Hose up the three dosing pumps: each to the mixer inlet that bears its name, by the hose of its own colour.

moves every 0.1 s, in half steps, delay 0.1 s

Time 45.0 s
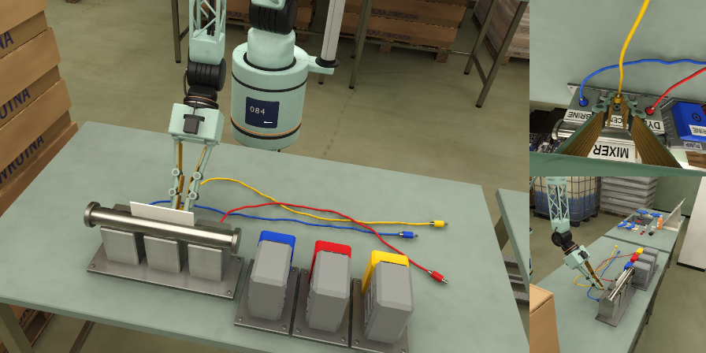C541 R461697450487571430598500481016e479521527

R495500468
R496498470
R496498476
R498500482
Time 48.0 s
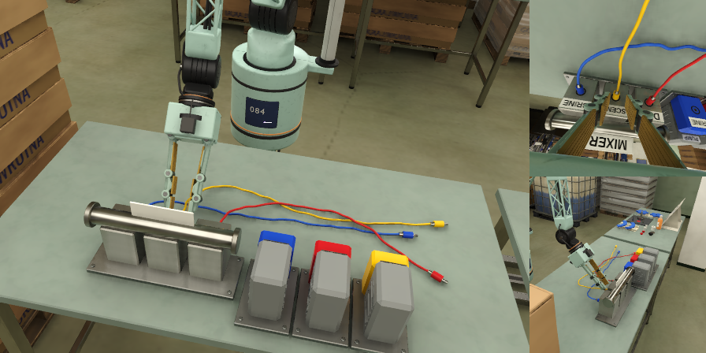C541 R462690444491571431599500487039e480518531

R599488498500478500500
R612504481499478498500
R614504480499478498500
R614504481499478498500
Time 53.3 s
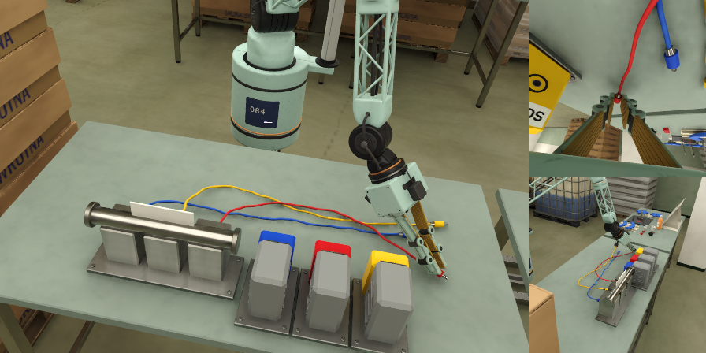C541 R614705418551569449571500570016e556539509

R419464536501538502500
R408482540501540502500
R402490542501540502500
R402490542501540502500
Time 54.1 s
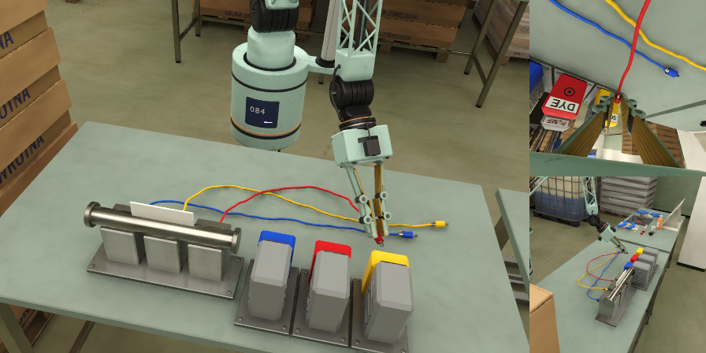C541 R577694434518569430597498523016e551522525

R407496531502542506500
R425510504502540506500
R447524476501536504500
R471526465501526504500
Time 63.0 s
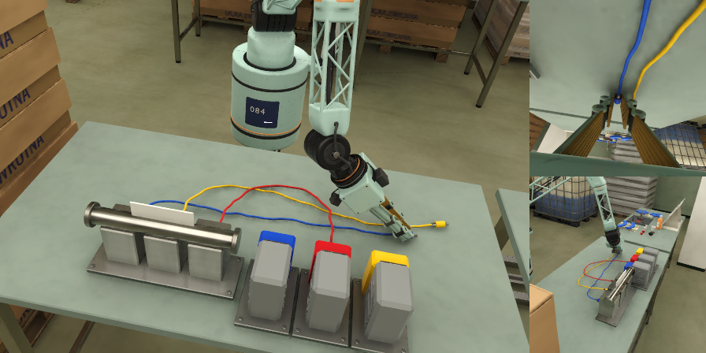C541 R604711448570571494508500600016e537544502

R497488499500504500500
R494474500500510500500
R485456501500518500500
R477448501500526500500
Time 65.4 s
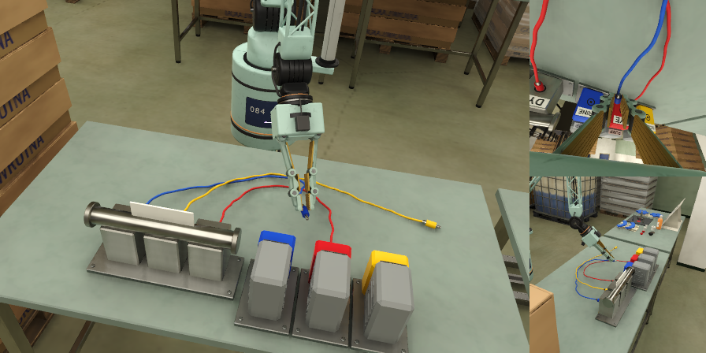C541 R534692450510571431599499513016e525515527

R454518463499536504500
R470524455499534504500
R487522462499526504500
R497514473499516503500
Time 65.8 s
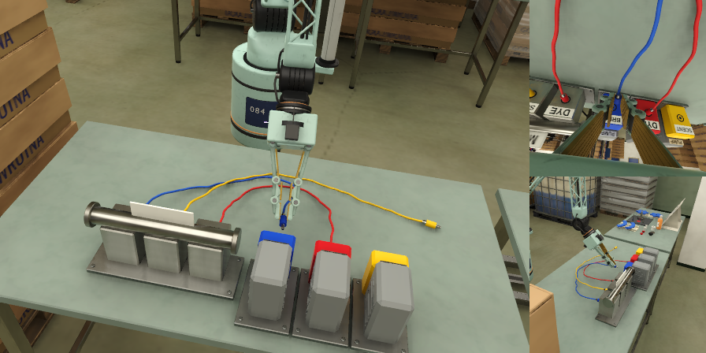C541 R523695443492572431599499488016e528518523

R501506485
hold
hold
hold
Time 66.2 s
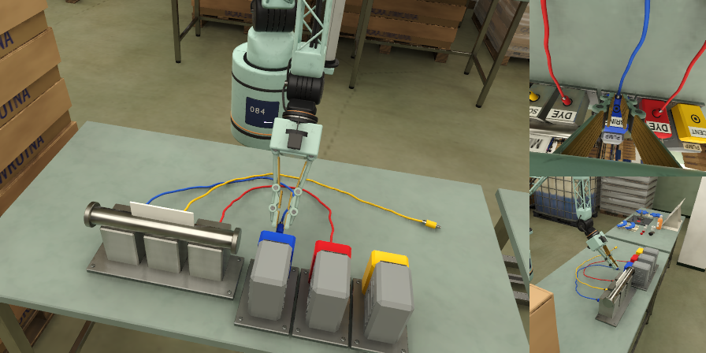C541 R523697440486571431598500480016e532521521

hold
hold
R497498486
R495498472500502500500
R494500464
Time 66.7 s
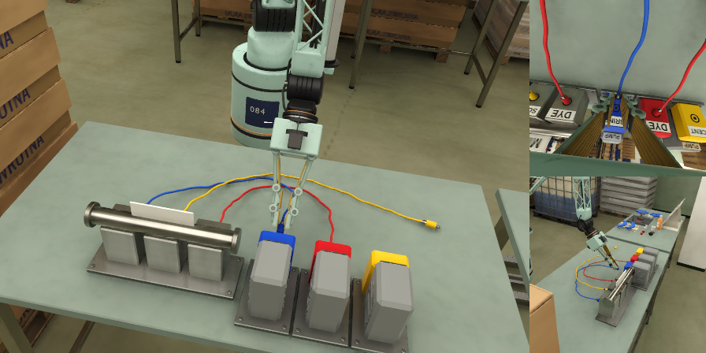C541 R523697439486571431598500481016e531521521

R495498466
R495498472500500500500
R496500482
R497500486
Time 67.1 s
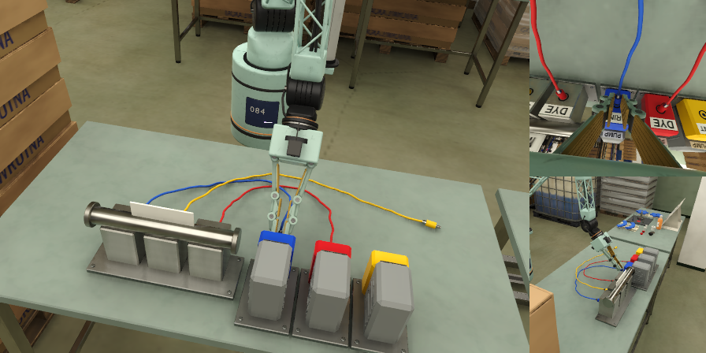C541 R522697432486572432598500480016e530522520

R497500486
R495500480
R495500474496500499500
R494500470494500500500
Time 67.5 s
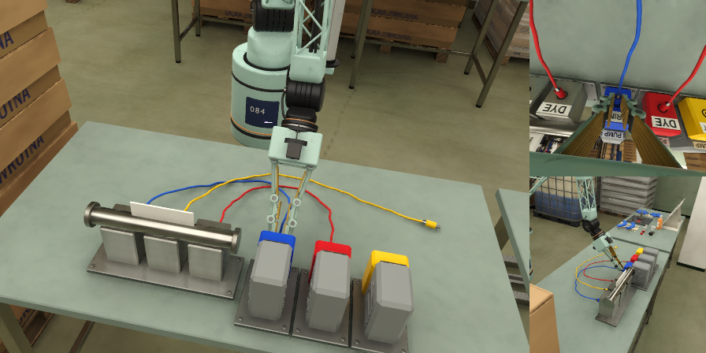C541 R521697429486572432598500480016e530522519

R494500464
R494498462492500503500
hold
R497498478494500500500
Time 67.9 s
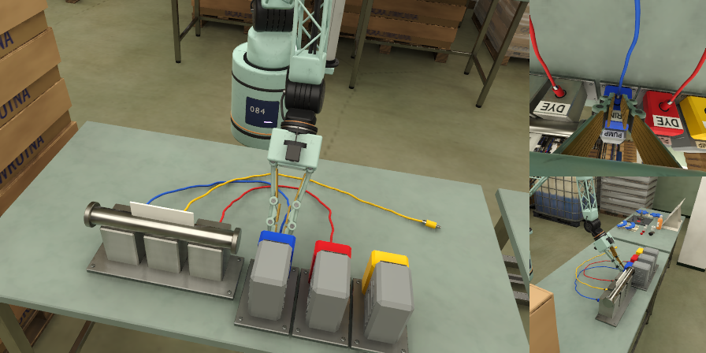C541 R521697428486573433598500480016e529523519

R498498488
R499498496496500499500
R501498504498500501500
R501498504
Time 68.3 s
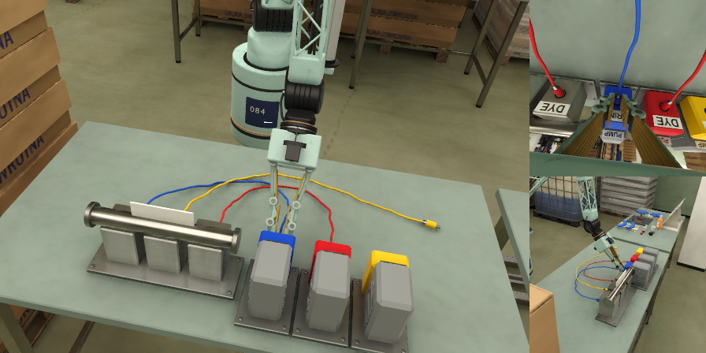C541 R521697428486572432598500480016e529523519

hold
hold
R499498504500500500523
hold
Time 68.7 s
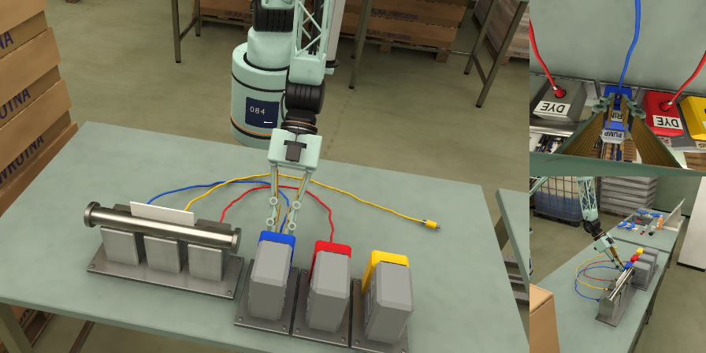C541 R521697428486572432598500480016e530523519

R501498502
hold
R500500500
R500496506
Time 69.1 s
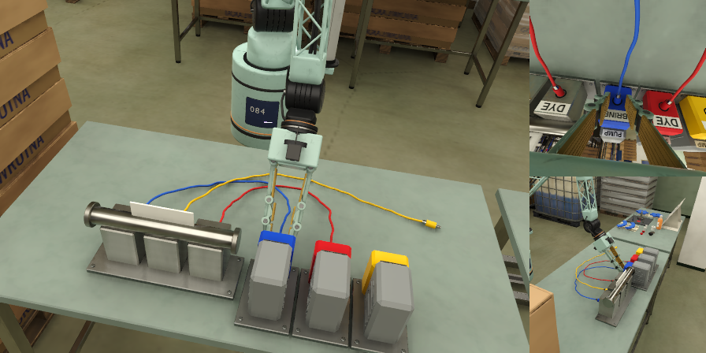C541 R521697428486572432598500480039e530523519

R501490510500496500500
R506482517500494500500
R515466531500488500500
R530456545500480500500
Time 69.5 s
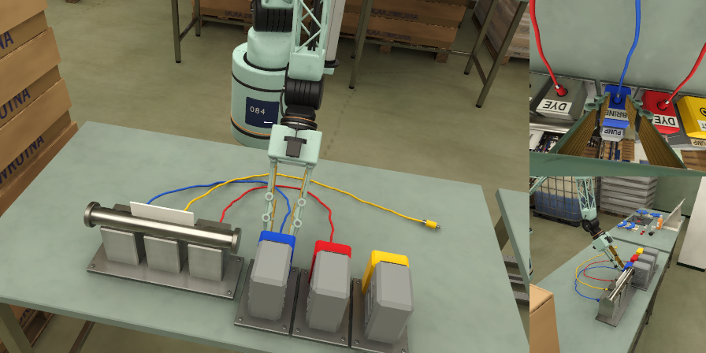C541 R521695430487572432598500482039e529521521

R553464545499472498500
R576482538499464498500
R592498530500462500500
R598502528499462498500
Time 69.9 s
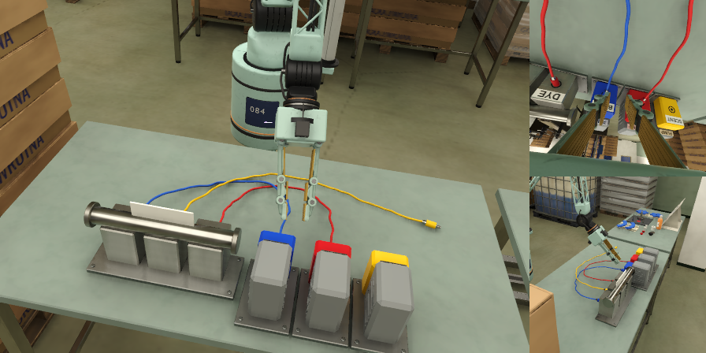C541 R532687439500571430600501501039e529513529

R599506525499460498500
R598508526501460497500
R599506525501460496500
R599506525501460496500
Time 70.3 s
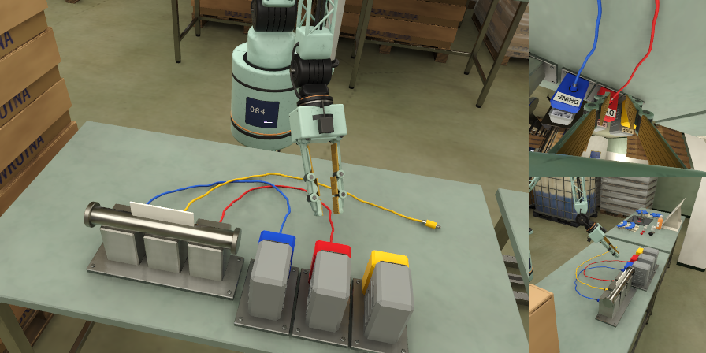C541 R553688445518571432596502527039e533513530

R598506528501460496500
R598506528501460496500
R599506525499460496500
R599506525499460496500
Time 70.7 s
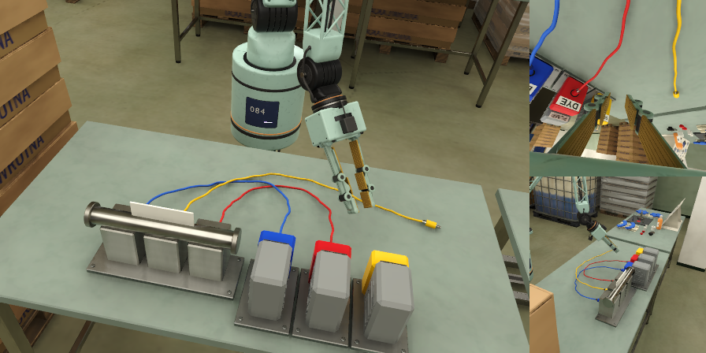C541 R573689451536571439586501552039e538515529

R598506526501458496500
R598506528501458496500
R598506526501460496500
R596506527501462496500
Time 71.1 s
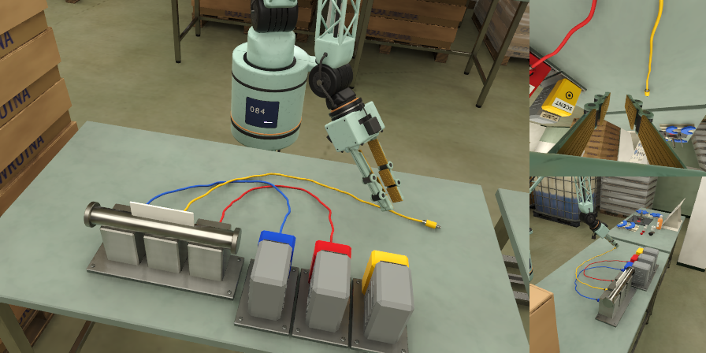C541 R594690456552570451568502573039e543517528

R589506525501464496500
R577506522501468496500
R556504515501476496500
R535502509501484497500
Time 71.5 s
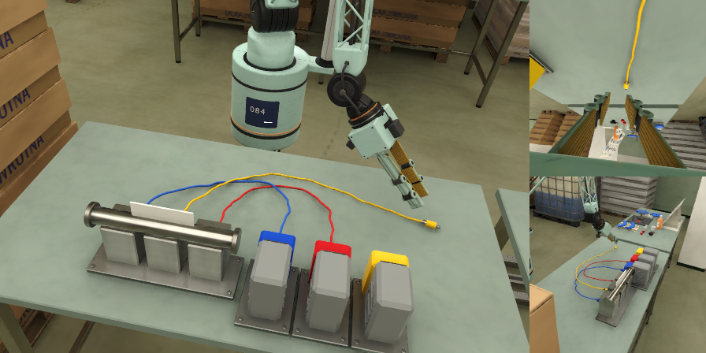C541 R613691462563569465548501588039e550520526

hold
R505500503499496498500
hold
hold
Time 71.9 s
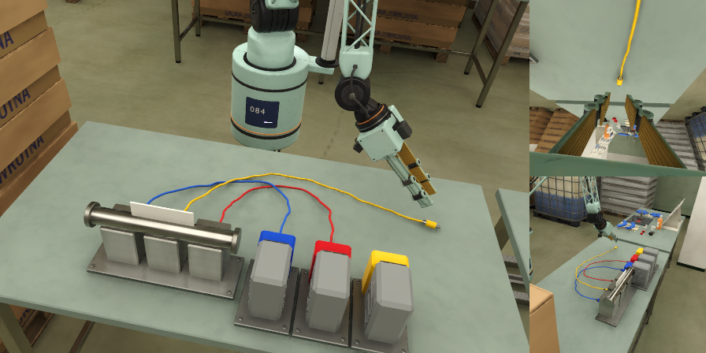C541 R618691463566569469542500591039e551521525

R503510497
R509522495
R519542494500498500500
R523558494
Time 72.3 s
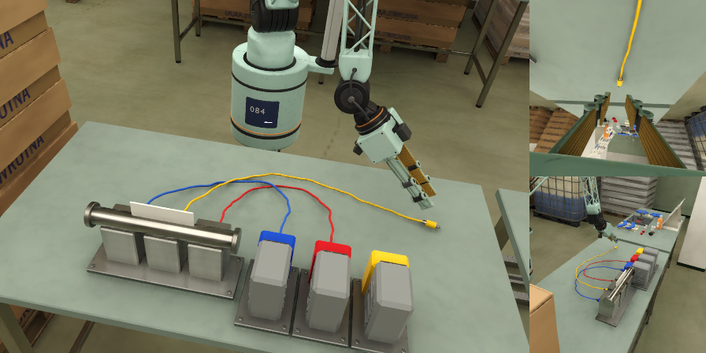C541 R618694463566569470541500591039e552523523

R525568492
R521566493
R513548496500500500500
R506530498
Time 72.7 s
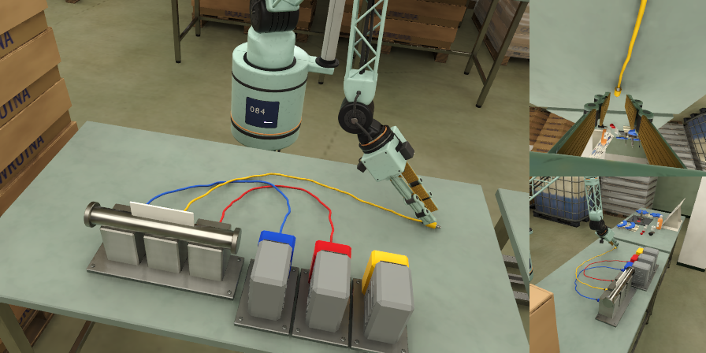C541 R623707461566569471540500592039e558534514

R500512500
hold
R500500500500500500500
R500500500500500500461
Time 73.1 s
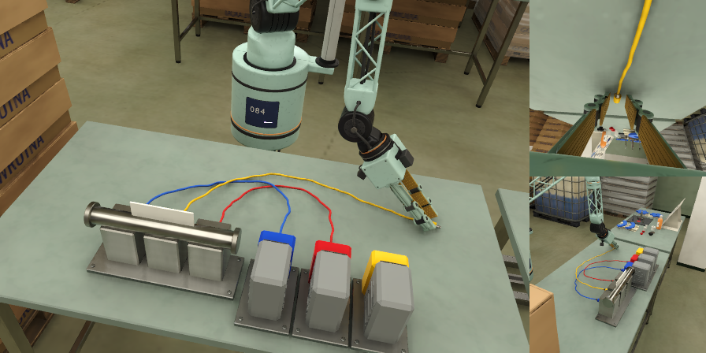C541 R624711461567569471540500592039e559538511

hold
hold
hold
hold
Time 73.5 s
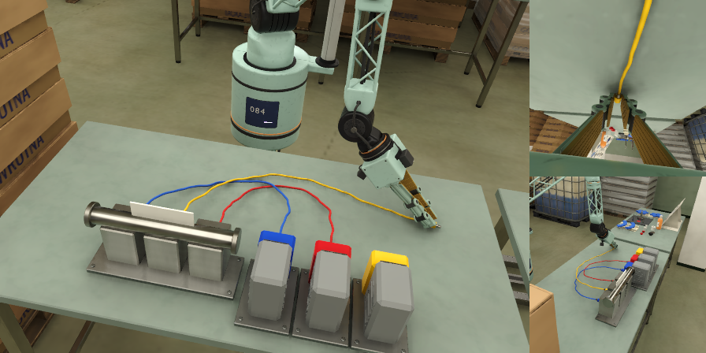C541 R624711461567569471540500592017e559538511

hold
hold
hold
R497488499500504500500
R495474497500510500500
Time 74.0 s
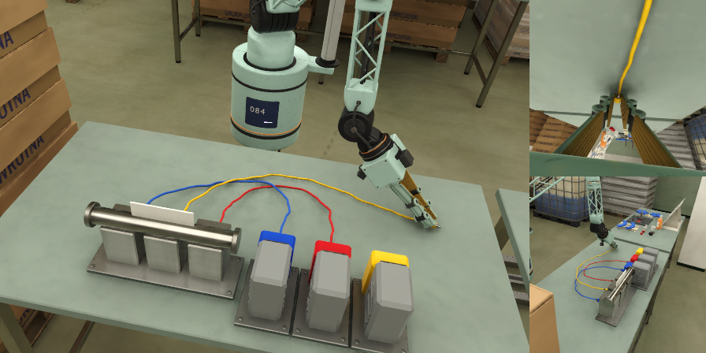C541 R624711461567569471540500592016e559538511

R489456493500520500500
R482446485500528500500
R473450482501534502500
R464460476499538503500
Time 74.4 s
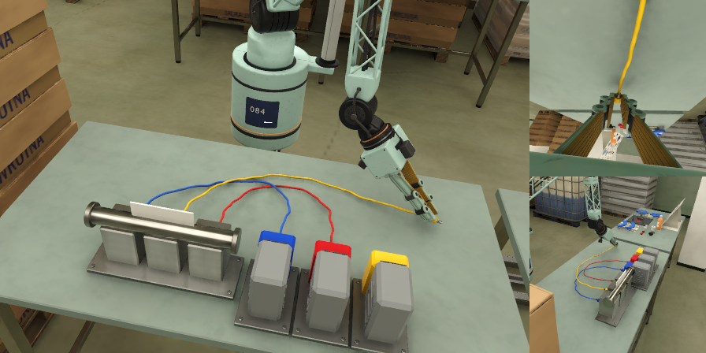C541 R622703459563568462552499585016e559530518

R457474472499540503500
R454484469498542501500
R453488467498542501500
R451490468499542503500
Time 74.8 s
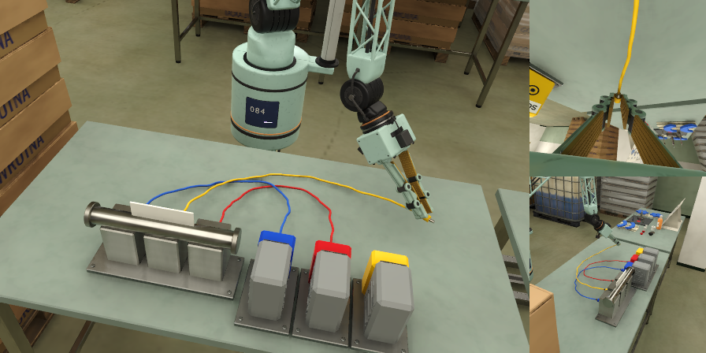C541 R613696454550569447574499568016e560524525

R449492469499542504500
R451492468499542504500
R451492468499542503500
R452490470499542503500
